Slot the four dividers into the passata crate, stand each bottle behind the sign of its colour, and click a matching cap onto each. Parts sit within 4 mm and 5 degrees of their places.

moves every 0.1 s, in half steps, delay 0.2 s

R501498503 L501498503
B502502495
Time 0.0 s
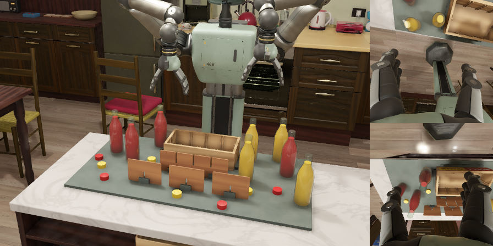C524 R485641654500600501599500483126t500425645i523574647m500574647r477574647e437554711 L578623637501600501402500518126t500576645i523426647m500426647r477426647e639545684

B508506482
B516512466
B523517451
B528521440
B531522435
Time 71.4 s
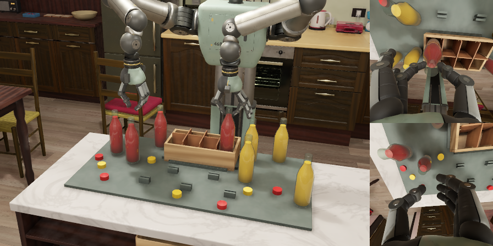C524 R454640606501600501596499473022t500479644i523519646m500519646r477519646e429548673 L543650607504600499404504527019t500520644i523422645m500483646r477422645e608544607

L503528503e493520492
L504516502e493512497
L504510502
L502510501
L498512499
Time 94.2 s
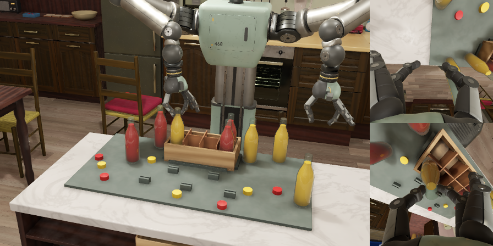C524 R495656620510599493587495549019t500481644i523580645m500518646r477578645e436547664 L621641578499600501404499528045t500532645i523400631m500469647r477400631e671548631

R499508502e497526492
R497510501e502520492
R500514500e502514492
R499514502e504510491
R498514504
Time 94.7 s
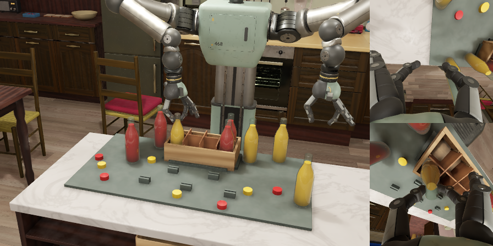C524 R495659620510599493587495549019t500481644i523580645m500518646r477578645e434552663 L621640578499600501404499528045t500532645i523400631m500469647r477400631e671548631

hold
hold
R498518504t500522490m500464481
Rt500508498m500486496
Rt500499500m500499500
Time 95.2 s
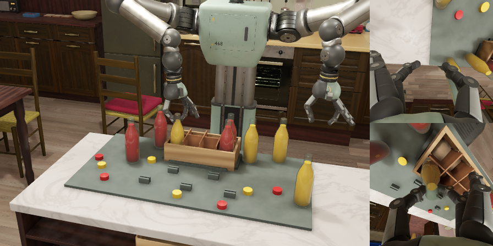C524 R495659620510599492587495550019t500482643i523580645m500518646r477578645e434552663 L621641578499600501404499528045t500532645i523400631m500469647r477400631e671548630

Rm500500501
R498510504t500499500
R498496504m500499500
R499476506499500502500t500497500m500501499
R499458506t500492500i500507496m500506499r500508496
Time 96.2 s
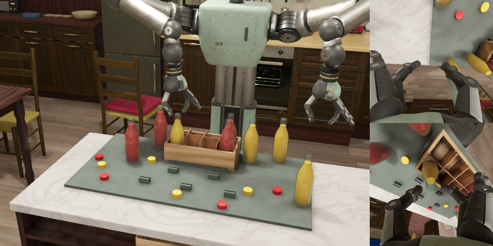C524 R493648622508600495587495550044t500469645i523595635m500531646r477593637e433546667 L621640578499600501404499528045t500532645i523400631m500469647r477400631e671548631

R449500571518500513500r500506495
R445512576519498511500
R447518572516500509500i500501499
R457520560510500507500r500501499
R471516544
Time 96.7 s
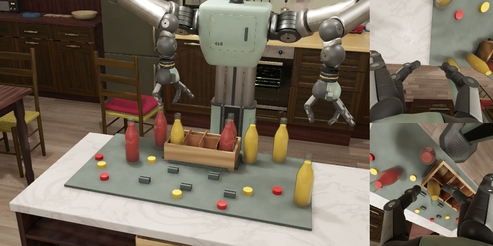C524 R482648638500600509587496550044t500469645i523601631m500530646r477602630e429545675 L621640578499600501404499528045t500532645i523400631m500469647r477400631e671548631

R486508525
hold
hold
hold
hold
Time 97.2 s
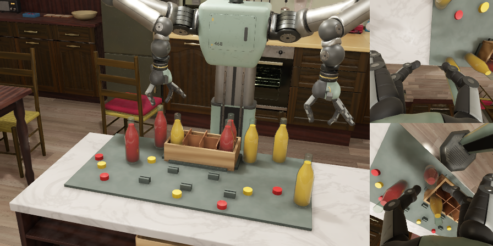C524 R477651646498599511587496549044t500469645i523601631m500530646r477602629e426547679 L621640578499600501404499528045t500532645i523400631m500469647r477400631e671548630

R499512502t500502500m500499500
R498526504t500505500m500496500e504508486
R498534504
R500534500t500505500m500496500
R499528502t500505500m500496500
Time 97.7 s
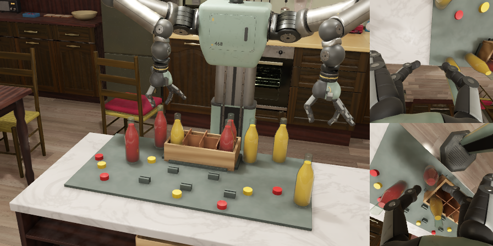C524 R477656646498599512587496549038t500472645i523601631m500528646r477602629e426549677 L621640578499600501404499528045t500532645i523400631m500469647r477400631e671548630

R501518503t500505500m500496500
R501508503t500505500m500496500
Rt500505500m500496500
Rt500505500m500496500
Rt500505500m500496500
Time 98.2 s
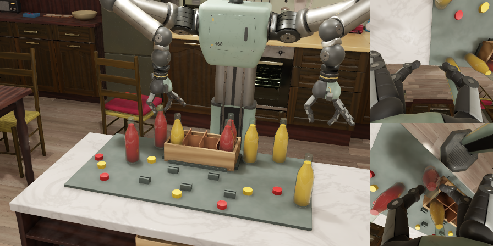C524 R477661646498599512587496549027t500478645i523601631m500522646r477602629e426552675 L621640578499600501404499528045t500532645i523400631m500469647r477400631e671548630

Rt500499500m500496500
Rt500506498i500501499m500491497r500499501
Rt500518492i500499501m500474488r500496504
Rt500530485i500495504m500461477r500494505
Rt500532483i500493506m500459474r500494505
Ri500493506m500458474r500494505
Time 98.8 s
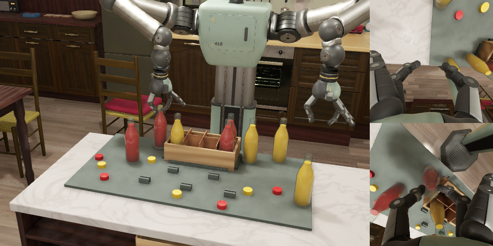C524 R477661646498599512587496549020t500481644i523599632m500518646r477600632e426552675 L621640578499600501404499528045t500532645i523400631m500469647r477400631e671548630

R501494503t500530484i500494505r500494505
R500478500i500495504r500493505
R501454498
R503426488498496499500
R507406481498492499500i500499501r500496502e513450519
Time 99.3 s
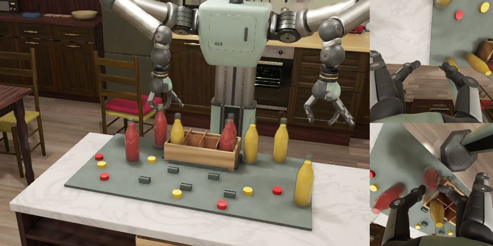C524 R477656645498599512587496549019t500482644i523590639m500519646r477590639e426550676 L621640578499600501404499528045t500532645i523400631m500469647r477400631e671548631

R515402476500490500500r500495503e522444510
R525408479501488498500e530448501
R546420482501486498500r500495503e539450487
R565430488500486500500e549452474
R583442496500486500500e557458462
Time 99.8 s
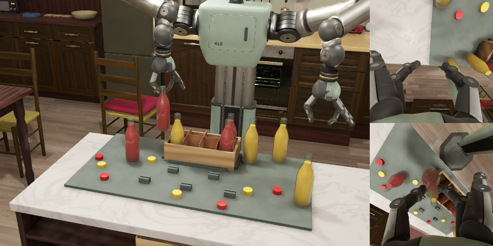C524 R482633639498599511581495558019t500482644i523589640m500519646r477584643e432536679 L621640578499600501404499528045t500532645i523400631m500469647r477400631e671548630

R593454499500486500500e561464458
R597472494501484498500e568472448
R600490489501486498500e574482439
R595506480501492498500e577494434
R591518474e578504435
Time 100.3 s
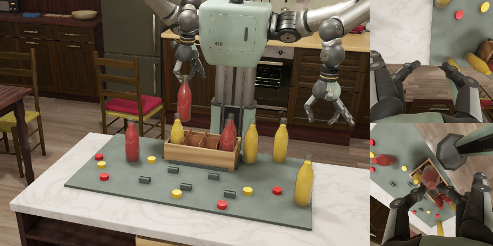C524 R510624636496599511572495569019t500482644i523589640m500519646r477582644e449527666 L621640578499600501404499528045t500532645i523400631m500469647r477400631e671548630

R584526470498498499500e575512438
R574530473e570518444
R554524479e551516462
R534516487e536514475
R519506493e520508485
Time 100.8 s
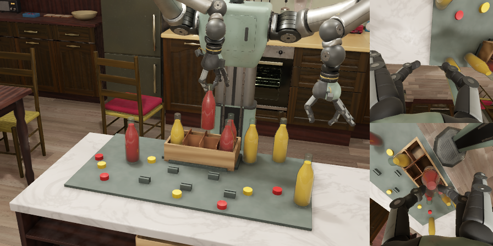C524 R530632628496599511571495570019t500482644i523589640m500519646r477582644e469530650 L621641578499600501404499528045t500532645i523400631m500469647r477400631e671548630

R510502498e513504491
Re506502496
hold
hold
hold
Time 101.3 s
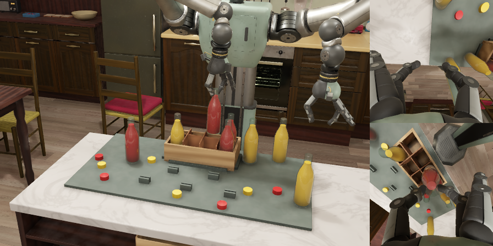C524 R532633627496599511571495570019t500482644i523589640m500519646r477582644e472531648 L621641578499600501404499528045t500532645i523400631m500469647r477400631e671548630

R498498504
R500500504
R499504506
R498510504
R497522501
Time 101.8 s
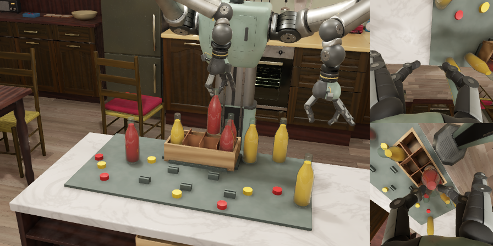C524 R532634627496599511571495570019t500482644i523589640m500519646r477582644e472532648 L621641578499600501404499528045t500532645i523400631m500469647r477400631e671548631

R496534498
R496550498
R498560499e512536475
R497558501e513534477
R498550504e509532480
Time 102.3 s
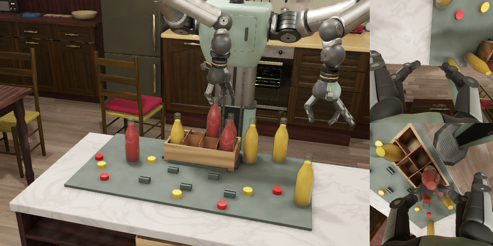C524 R532647627496599511571495570019t500482644i523589640m500519646r477582644e473539643 L621641578499600501404499528045t500532645i523400631m500469647r477400631e671548630

R498534504e509524486
R498522504
R498514504
R498510504
R497510503
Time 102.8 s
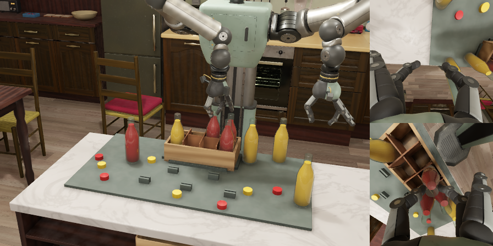C524 R532657627496599511571495570019t500482644i523589640m500519646r477582644e475545639 L621641578499600501404499528045t500532645i523400631m500469647r477400631e671548631

R495514502
R495514502
hold
hold
R498516504t500522490m500466483
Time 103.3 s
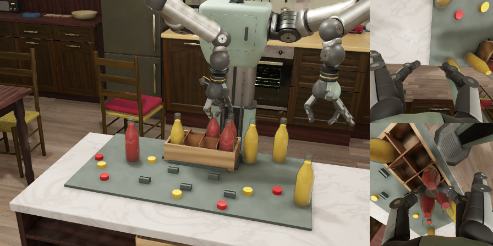C524 R532658626497599511571495570019t500482644i523589640m500519645r477582644e474546639 L621640578499600501404499528045t500532645i523400631m500469647r477400631e671548630

Rt500508497m500487496
R497516505t500499500m500499500
Rm500500501
R497508505t500499500
R497494505m500499500
R499476506t500497500m500501499
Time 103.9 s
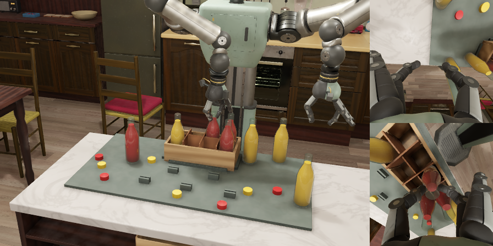C524 R532660626496599511571495570024t500480644i523589640m500522646r477582644e474547638 L621641578499600501404499528045t500532645i523400631m500469647r477400631e671548630

R500458504t500492500i500504497m500506499r500507496
R504444502500498500500t500487501i500507495m500510500r500512493
R512440499498494499500t500490501i500507494m500508501r500515490e505462518
R529446494499484497500t500494501i500508494m500504501r500513491e523464513
R550456488497476497500r500509492e540474503
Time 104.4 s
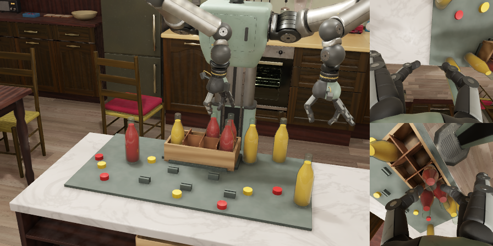C524 R534647626496599510568495573043t500469645i523595636m500530646r477594636e474540642 L621640578499600501404499528045t500532645i523400631m500469647r477400631e671548631

R566476482495472496500r500505496e558486494
R575492480495470496500i500504497r500504496
R580506480496468494500i500504496
R580516480496468494500r500504496
R575524482496468494500i500503497r500502498
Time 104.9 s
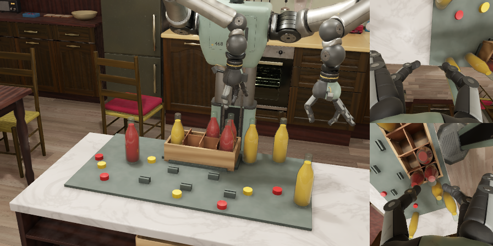C524 R551644620498600506548495588044t500468645i523600632m500530647r477599633e489537640 L621641578499600501404499528045t500532645i523400631m500469647r477400631e671548630

R572530482496470494500
R557528487498478495500
R540520490499488497500r500505496
R521510497499496497500
hold
